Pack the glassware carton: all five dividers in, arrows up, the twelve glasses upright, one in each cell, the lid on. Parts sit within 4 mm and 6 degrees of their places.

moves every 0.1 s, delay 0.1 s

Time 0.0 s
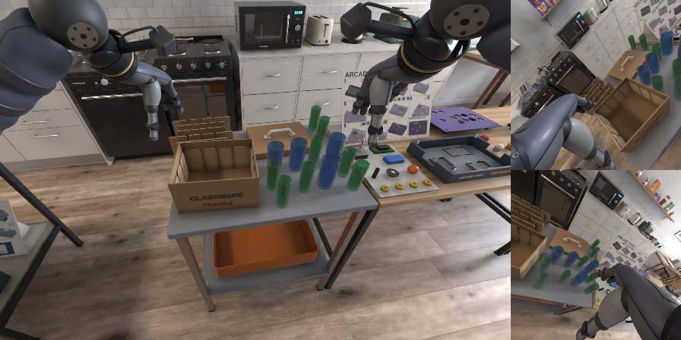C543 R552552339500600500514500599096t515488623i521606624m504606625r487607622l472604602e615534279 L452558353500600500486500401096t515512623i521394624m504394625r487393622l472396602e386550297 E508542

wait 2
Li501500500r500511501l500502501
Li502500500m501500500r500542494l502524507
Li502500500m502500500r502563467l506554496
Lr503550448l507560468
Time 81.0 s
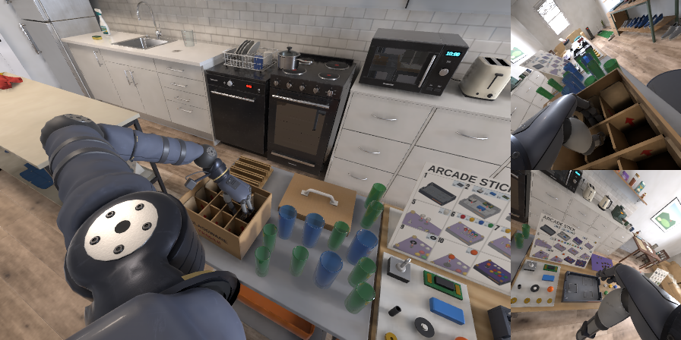C543 R613551242500600500581500559096t515488623i521606624m504606625r487607622l472604602e613537156 L487647358506599491410510543018t515469624i524436625m507437625r490459564l478460557e414559334 E554542

L499464499l501500501
L499459499
L500463500l501501501
L500472500
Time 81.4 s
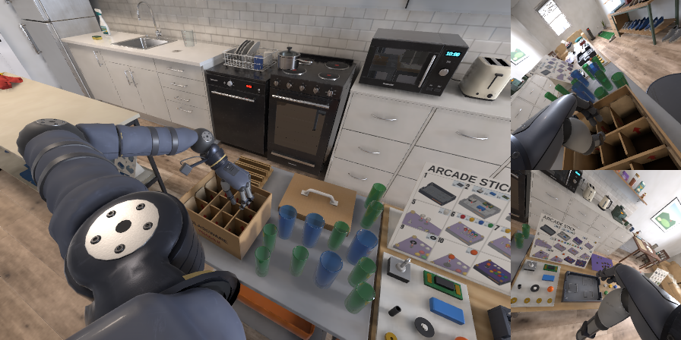C543 R613551242500600500581500559096t515488623i521606624m504606625r487607622l472604602e613537157 L486632358507599491410510543018t515469624i524436625m507437625r490459566l479460559e408558329 E554542

L501484500
L501493500
L500497500
hold
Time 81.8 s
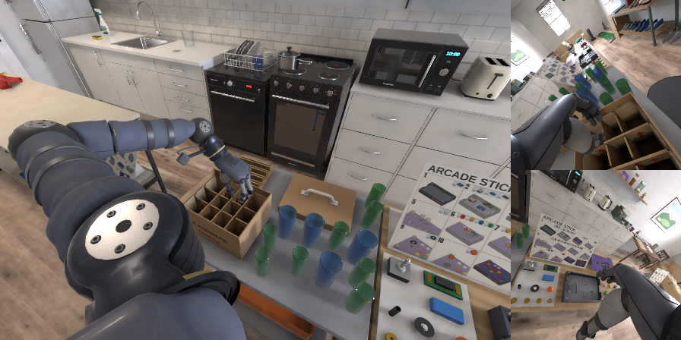C543 R613551242500600500581500559096t515488623i521606624m504606625r487607622l472604602e613537157 L486625358506599491410510543018t515469624i524436625m507437625r490459566l479461559e407557327 E554542

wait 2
Lt500502501i500498501
Lt500510502i499488503m499506496
Lt500525502i496473502m498518477
Lt500535499i493466498m499518462
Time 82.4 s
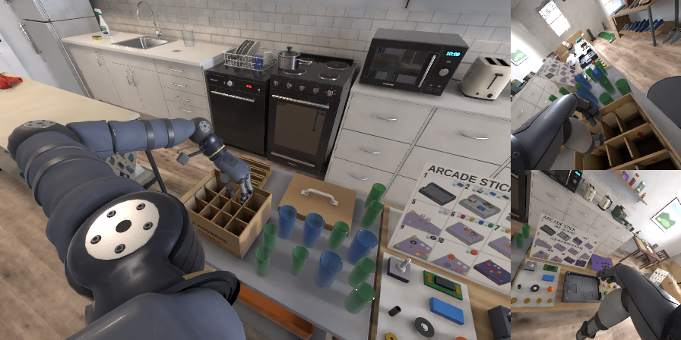C543 R613551242500600500581500559096t515488623i521606624m504606625r487607622l472604602e613537157 L486625358506599491410510543022t515472625i524432627m506438624r490459566l479461559e407557327 E554542

Lt500532497i493472496m500509461
Lm500501476
Li497494498m501502491
Lm501501495
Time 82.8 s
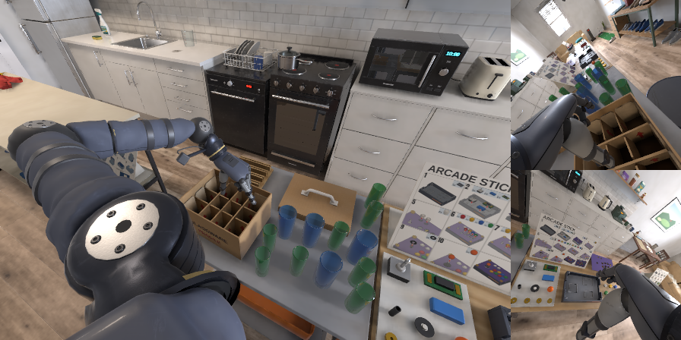C543 R613551242500600500581500559096t515488623i521606624m504606625r487607622l472604602e613537157 L486625358506599491410510543071t515511623i516395624m505456578r490459566l479461559e407557327 E554542

hold
L502497496500502500500t500492501i500512502
L505490489500505501500t500489501
L511488480500509502500t500486501i500513501
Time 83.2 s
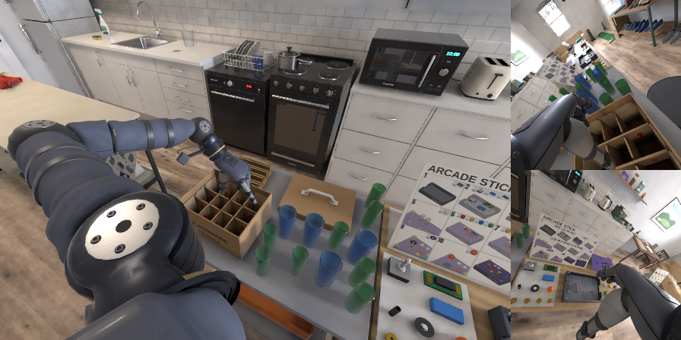C543 R613551242500600500581500559096t515488623i521606624m504606625r487607622l472604602e613537157 L487625357506599491411510544068t515510624i515398625m506456575r490459566l479461559e407557327 E554542

L517493469500514503500t500488500i500511500e507501508
L520498462500517504500t500488500i500511500
L521499461500518505500t500498500i500501500
L520500460499518505500t500493500i500505500m500500498r500500499l500500499
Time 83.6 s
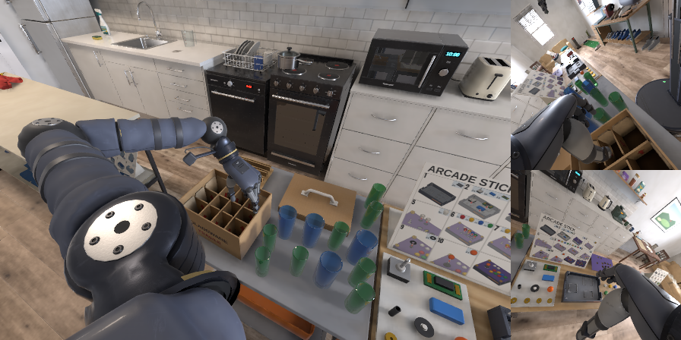C543 R613551242500600500581500559096t515488623i521606624m504606625r487607622l472604602e613538157 L493622345500600491421506561043t515493624i515415626m506456575r490459566l479461559e409558330 E554542

L521500460499518504500t500497500i500503500m500500499r500501500l500500501
L520502461499517504500l500500501
L519505463500516504500m500500501
L515511471500513503500t500495500i500505500m500500499r500500499l500500499
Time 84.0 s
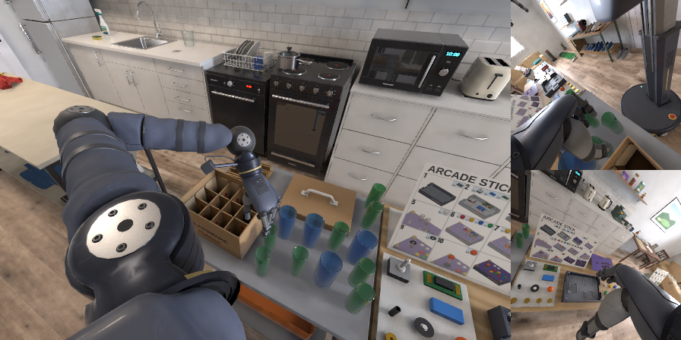C543 R613551242500600500581500559096t515488623i521606624m504606625r487607622l472604602e613538156 L501622328491599491439501579036t515489624i515418626m506456573r490460566l479461560e419556340 E554542

L508519484499507501500t500498500i500502500m500500501r500499500
L503519494499503500500t500497500i500503500m499500500
L500511498t500501500i500499500m500500501r500500501
L500504500
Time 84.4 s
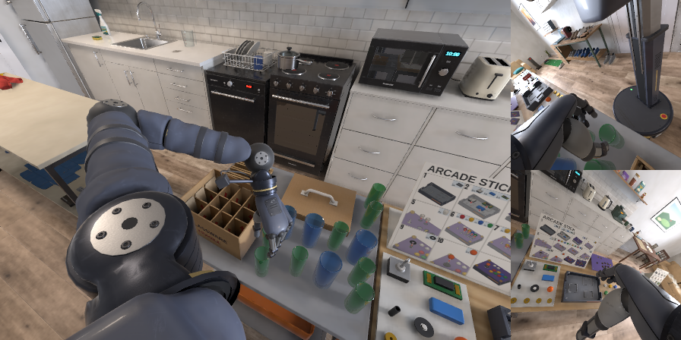C543 R613551242500600500581500559096t515488623i521606624m504606625r487607622l472604602e613538156 L505629319486599492450500587032t515486624i515421626m506457574r490460566l479461559e429557346 E554542

L500501500t500501500l500500501
hold
hold
hold
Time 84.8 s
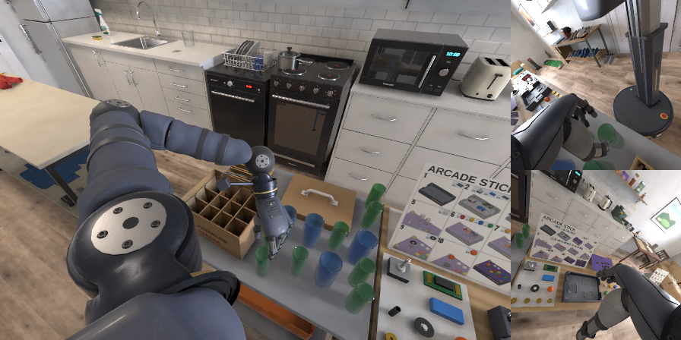C543 R613551242500600500581500559096t515488623i521606624m504606625r487607622l472604602e613538157 L506630319487599492450500587033t515487624i515421626m506456574r490460566l478461560e429557347 E554542

L499510500
L499521500
L500526500
L500524500
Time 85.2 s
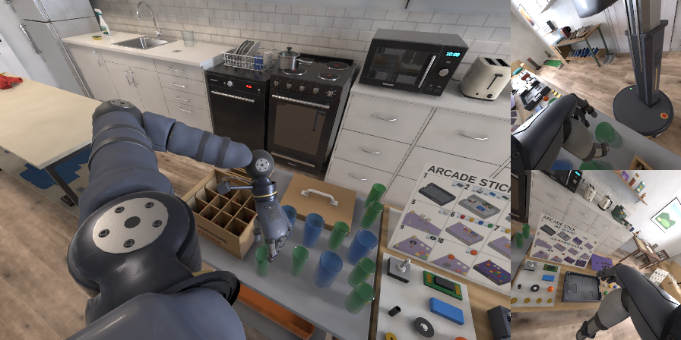C543 R613551242500600500581500559096t515488623i521606624m504606625r487607622l472604602e613538157 L506634319487599492450500587033t515486624i515421626m506456574r490460566l478461560e431557347 E554542

L500517500
L500508500
L500502499
hold
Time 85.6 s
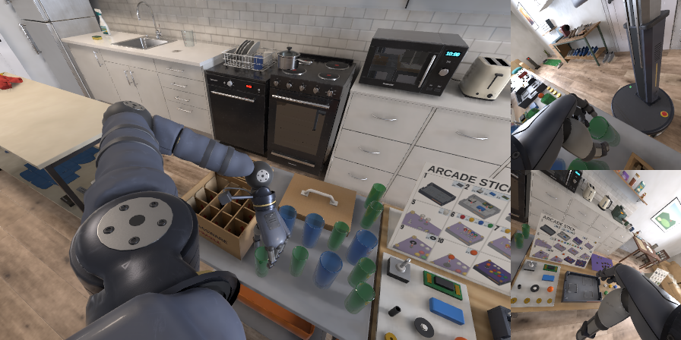C543 R613551242500600500581500559096t515488623i521606624m504606625r487607622l472604602e613538156 L505642319486599492450500587033t515486624i515421626m506456574r490460566l478461560e433559349 E554542

L500500500
hold
Lt500496500i500504500
Lt500495500i500505500
Lt500495500i500506500
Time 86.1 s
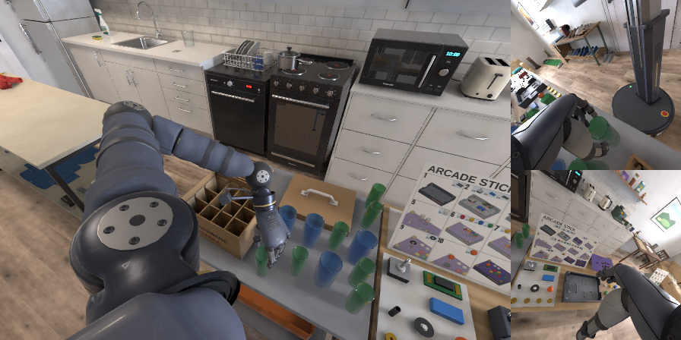C543 R613551242500600500581500559096t515488623i521606624m504606625r487607622l472604602e613538156 L506642319487599492450500587030t515485625i515423626m506456574r490460566l478461560e434559349 E554542

Lt500495500i500506500
Lt500496500i500506500
Lt500499500i500502500
Lt501494499i501507498m500500499r500500499l501500499
Lt501489498i501512497m500500497r500500497l501500497
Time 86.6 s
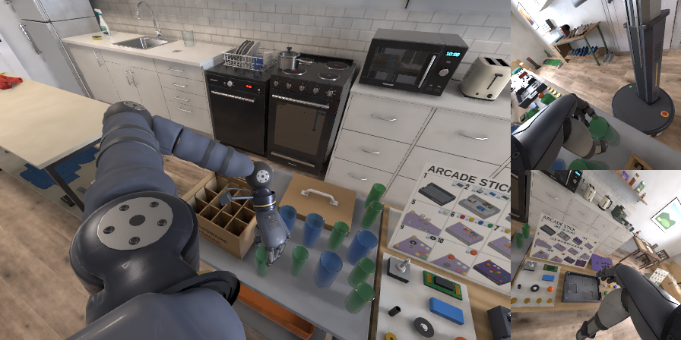C543 R613551242500600500581500559096t515488623i521606624m504606625r487607622l472604602e613538156 L506642319487599492450500587025t515481625i515427626m506456574r490460566l478461560e434559349 E554542

L500498500t501485497i502515496
L500488500m500500497r500500497l501500497
L500476500t501485497i502515497m500500497r500500497l501500497
L500463499500498500500m500500497r500500497
